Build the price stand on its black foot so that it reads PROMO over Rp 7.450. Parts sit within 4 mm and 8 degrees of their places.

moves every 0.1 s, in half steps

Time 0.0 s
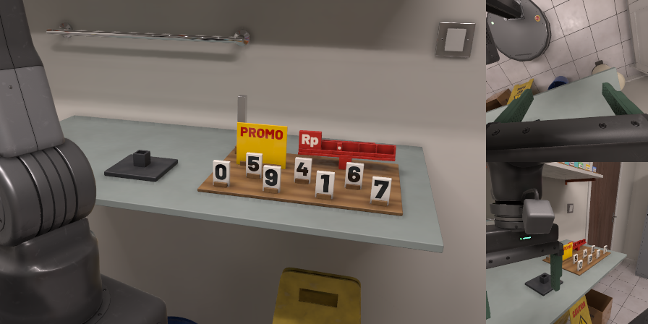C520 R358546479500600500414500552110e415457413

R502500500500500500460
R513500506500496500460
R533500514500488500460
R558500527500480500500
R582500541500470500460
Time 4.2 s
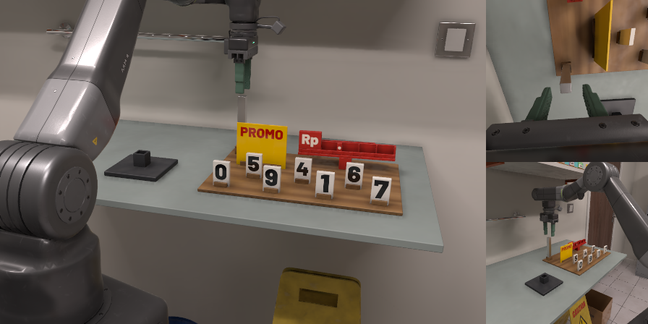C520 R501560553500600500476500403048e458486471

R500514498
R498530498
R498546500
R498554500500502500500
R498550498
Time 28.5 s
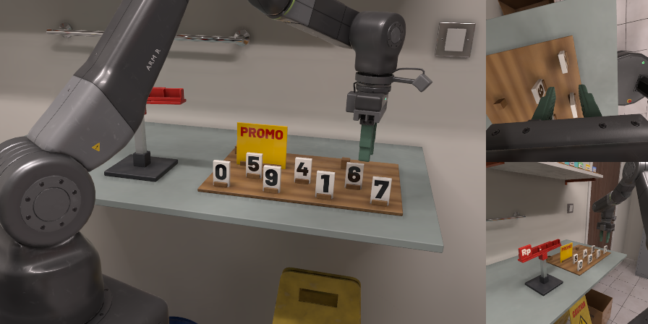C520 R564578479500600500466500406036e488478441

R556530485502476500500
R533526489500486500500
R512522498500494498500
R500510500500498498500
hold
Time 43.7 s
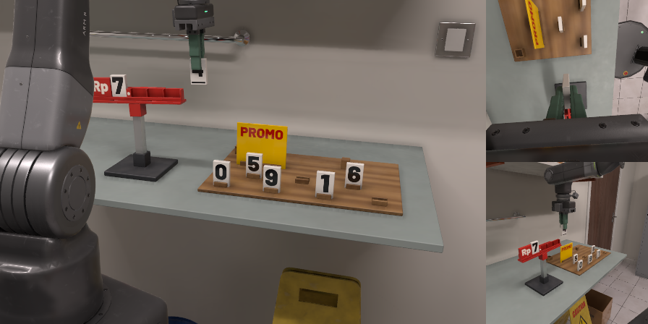C520 R475540518504600499474500403009e441460434

R404458519
R402472521500500498500
R402490521
R412520519
R431544514
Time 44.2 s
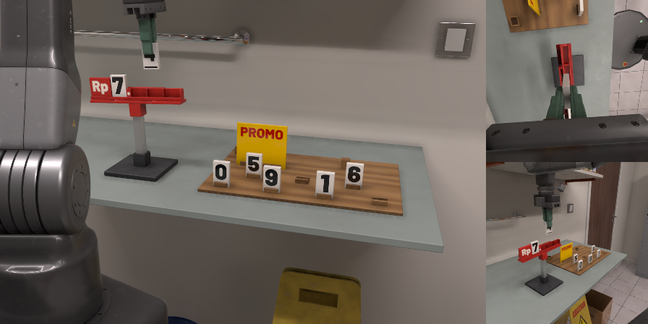C520 R449536524506600499474500403009e433460434

R459548508
R482534502
R495518497
R500504498500500500500
hold
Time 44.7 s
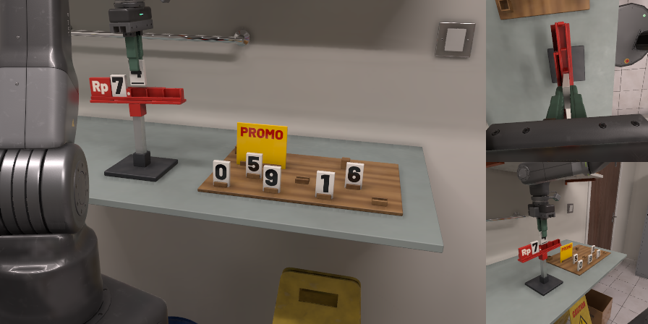C520 R443544525506600499474500403009e431461437

hold
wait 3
R503498495
hold
hold
hold
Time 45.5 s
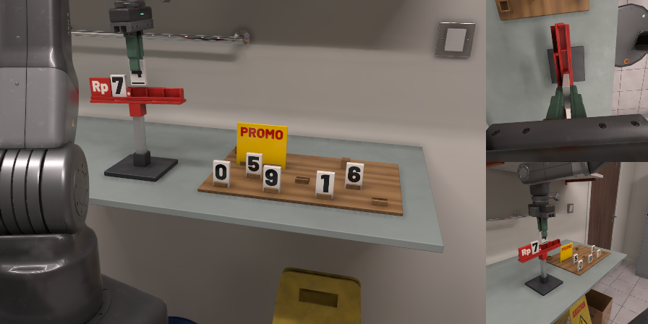C520 R443544525506600499474500403009e431461437

R500504498
R500508500
R500514500
R500516498
R501510496
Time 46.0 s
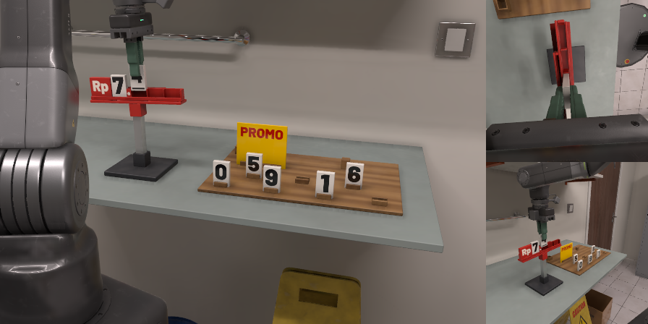C520 R443547525506600498474500403009e431461438

hold
R502498498
hold
R500500498
R502508498
R502518498
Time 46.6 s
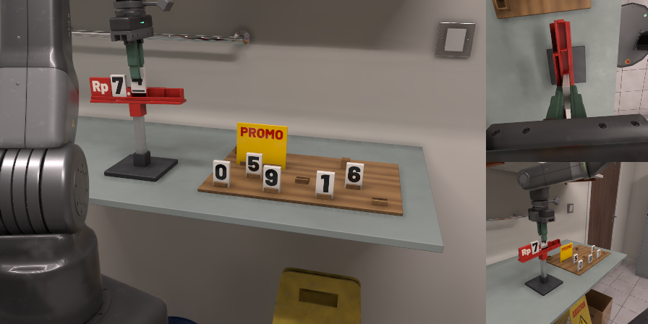C520 R443549525506600498474500403009e431462438

R502522498
R502520498500500500517
hold
R502502498
hold
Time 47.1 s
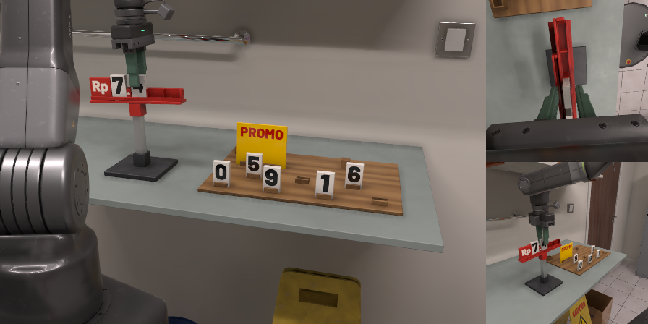C520 R443552525506600498474500403026e431462440

hold
hold
R500490498
R500480498
R499470496
R501462496
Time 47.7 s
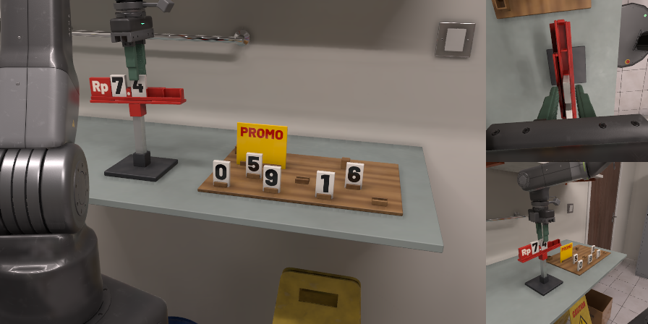C520 R443548525506600498474500403026e431462439

R519460494
R543466489500500502510
R572486482500498502500
R591502478500498502500
R599512476500500502500
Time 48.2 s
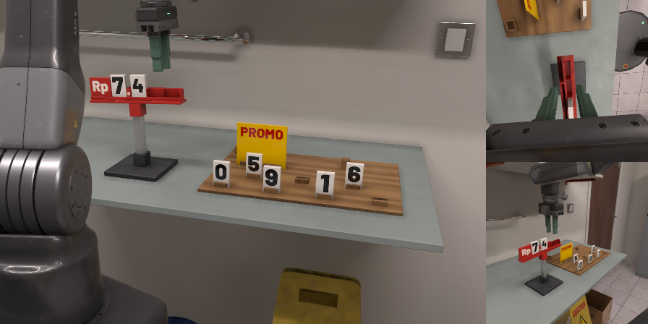C520 R460544522504600499475500403036e436460436

R599518476502500502500
R597524477502500502500
R595526477500500502500
R595530477
R592536480500500502500
